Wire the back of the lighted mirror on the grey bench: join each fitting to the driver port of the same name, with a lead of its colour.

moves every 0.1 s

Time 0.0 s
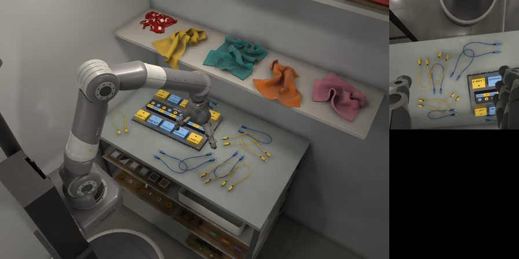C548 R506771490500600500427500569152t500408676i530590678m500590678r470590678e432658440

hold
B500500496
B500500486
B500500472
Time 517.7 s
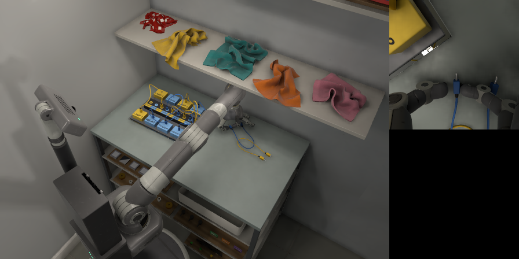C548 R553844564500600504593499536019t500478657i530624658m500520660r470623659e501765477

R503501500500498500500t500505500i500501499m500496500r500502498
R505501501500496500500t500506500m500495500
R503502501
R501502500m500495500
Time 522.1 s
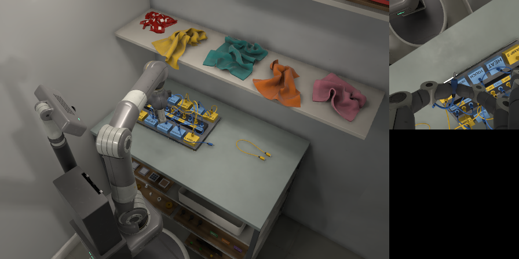C548 R458788532497600501460497592005t500485656i530607671m500513659r470604673e434719435

R454491532503487496500
R454491532503487496500e525503517
R454492532504487496500e529505523
R455492532504488496500
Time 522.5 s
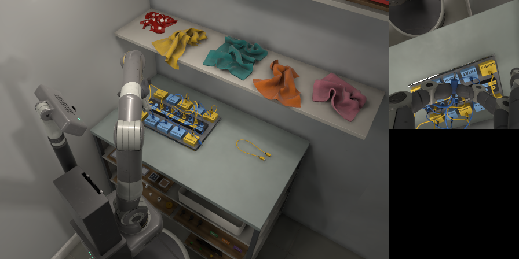C548 R438784547503600506443497582005t500485656i530607671m500513659r470604673e445720443

R454492531504488496500m500480487
R458498530504488497500e515512537
R464506528504488497500e509513535
R475520525503490497500e506512529
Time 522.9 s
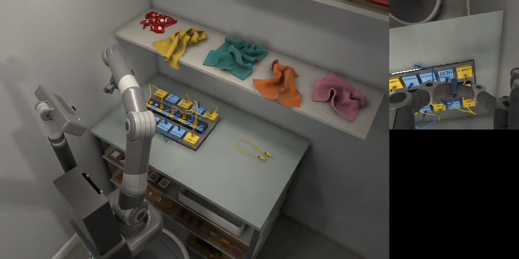C548 R422784559507599510430497572005t500485656i530607671m500513659r470604673e453726460

R484535521502491498500
R493547518501492499500
R498553516501493499500
R499555515501493499500
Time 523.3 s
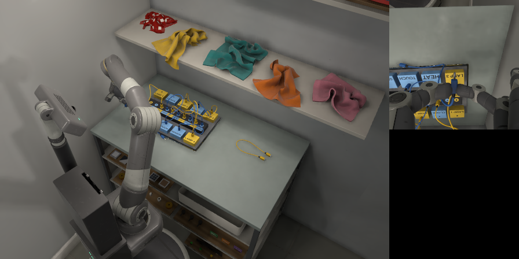C548 R417806569509599512421499561005t500485656i530607671m500513659r470604673e456731471

R500555515501493499500e512516522
R501553516501494499500e512518523
R503549516501495499500e509518522
R504538513501496500500
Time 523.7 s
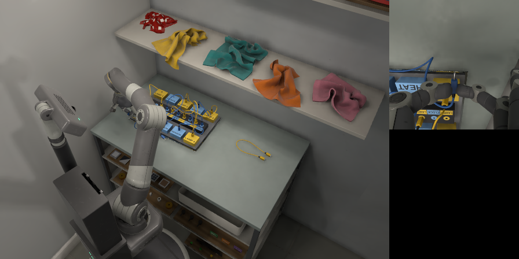C548 R417828576510599514416501554005t500485656i530607671m500513659r470604673e460739482

R505525510501498500500
R505513505
hold
R502500500
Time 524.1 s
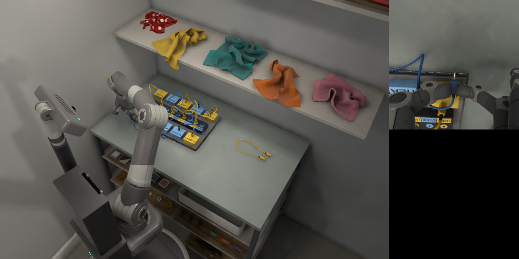C548 R418833578509599514416500554005t500485656i530607671m500513659r470604673e461742486

hold
hold
hold
R502505501498500502500
R504510502496500503500
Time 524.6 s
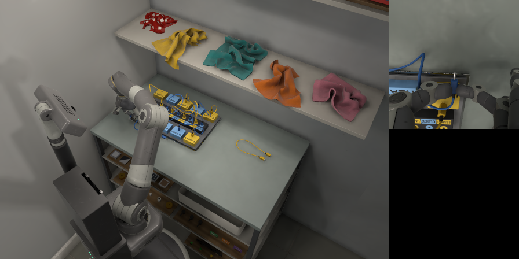C548 R419834578508599513415500553005t500485656i530607671m500513659r470604673e462743486

R504510501496500502500
R501506500
R500505500
R500506500
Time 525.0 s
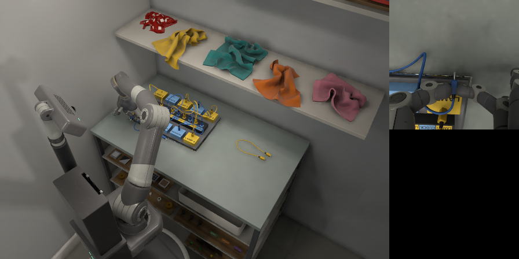C548 R419836578507599510415500553005t500485656i530607671m500513659r470604673e463745488

hold
R501505501
hold
hold
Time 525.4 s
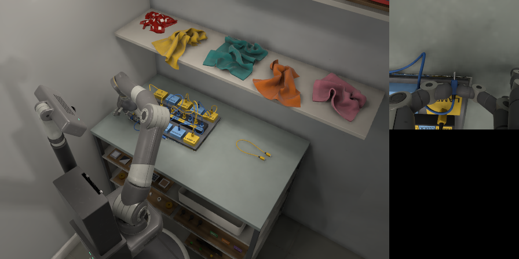C548 R419837578507599511415500553005t500485656i530607671m500513659r470604673e463745488

R501506501
R501508501
R501508502
R501505502
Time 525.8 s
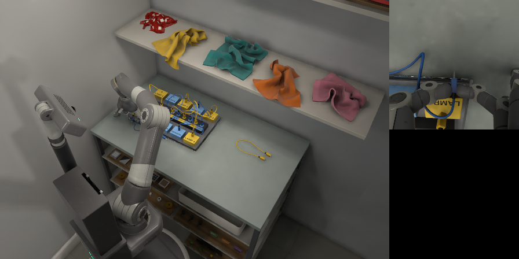C548 R419839578507599510415500553005t500485656i530607671m500513659r470604673e463746489

hold
R502504502
hold
hold
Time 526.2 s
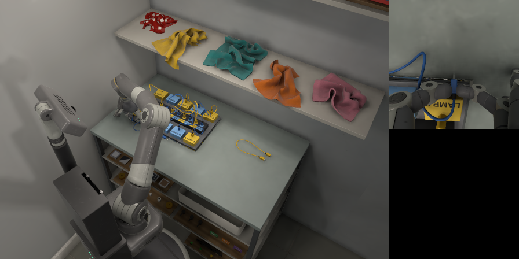C548 R419840579507599510415500553005t500485656i530607671m500513659r470604673e463746489

hold
hold
hold
hold
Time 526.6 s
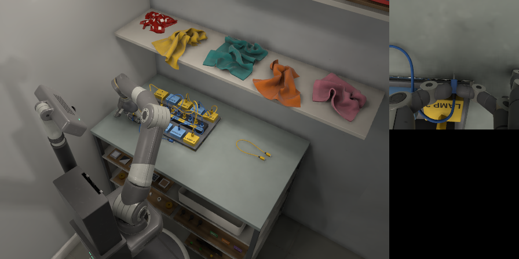C548 R419840579507599510415500553005t500485657i530607671m500513659r470604673e463746489

hold
hold
R499497499
R498493497
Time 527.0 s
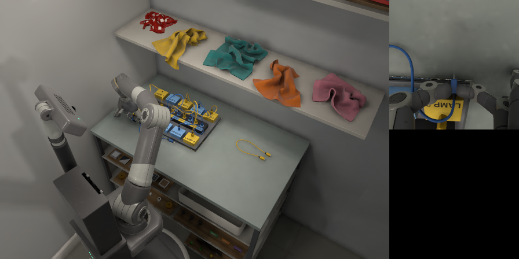C548 R419839579507599510415500553005t500485657i530607671m500513659r470604673e463746489

R497488495
R496483493
R494474491
R493465489501501500500e496486485
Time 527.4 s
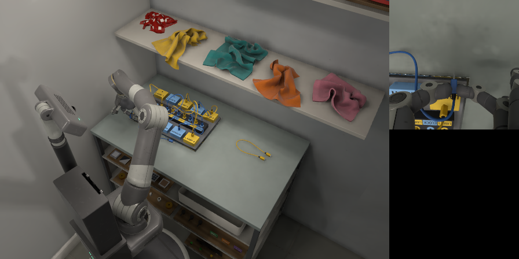C548 R417832576506599510415500553005t500485657i530607671m500513659r470604673e462742485

R492459487
R492455487501502500500
R491452487501502500500
R492452487
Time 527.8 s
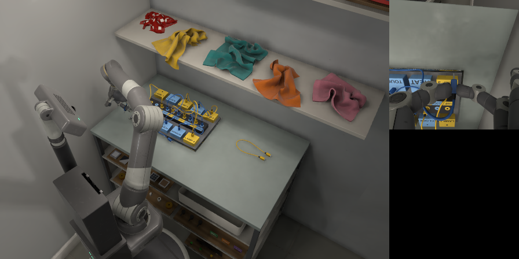C548 R413809570507599513417498555005t500485657i530607671m500513659r470604673e458734476

R493452487500502500500
R492452487501502500500e489490485
R491452487501502499500
R492453487
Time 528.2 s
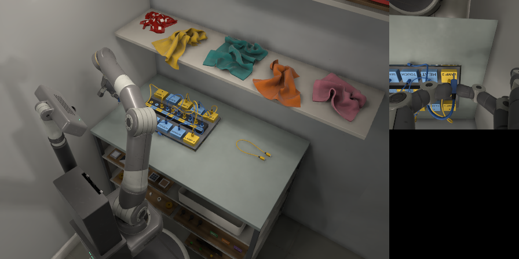C548 R409788564507599514418498558005t500485657i530607671m500513659r470604673e452729468

R491452487500502500500
R492453487501502500500
R493456488501502500500
R493460489
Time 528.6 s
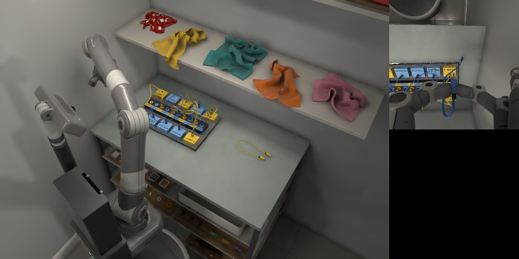C548 R406767558507599516420496560005t500485657i530607671m500513659r470604673e446726464

R495470492500501499500
R497481495
R499491498500501500500
hold
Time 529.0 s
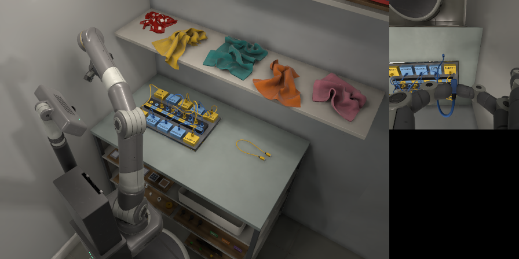C548 R404760557507598516420496560005t500485657i530607671m500513659r470604673e443726464

hold
hold
hold
hold
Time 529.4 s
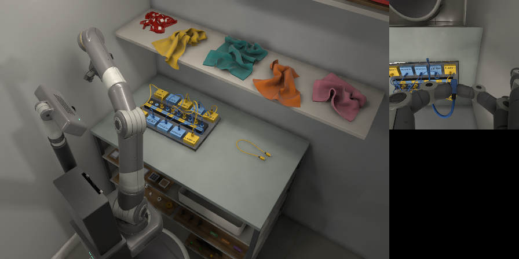C548 R405760557507598516421496561005t500485657i530607671m500513659r470604673e443726464

hold
hold
hold
hold
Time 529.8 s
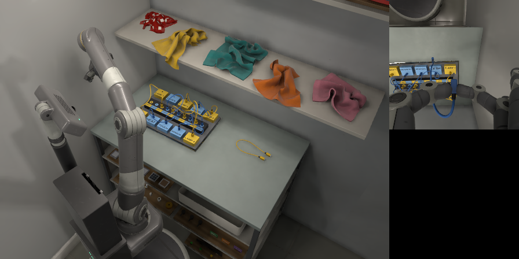C548 R405760557508598516421496561005t500485657i530607671m500513659r470604673e443726464

hold
hold
hold
hold
